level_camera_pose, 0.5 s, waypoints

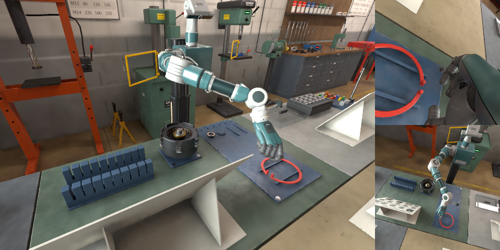R 306 441 548, -1 100 0, 35 1 -94, 22, tips 16 21 106, 17 73 107, 7 44 73, -10 40 65, -22 39 59. Base. Camera 524, 1 49 87, 100 -2 0
R577610387499600500535501406022t500500500i500500500m500500500r500500500l500500500 B500500500

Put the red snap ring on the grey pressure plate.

R580615381500600500549500413027t500497500i499503501m500500501r500501500l501500501
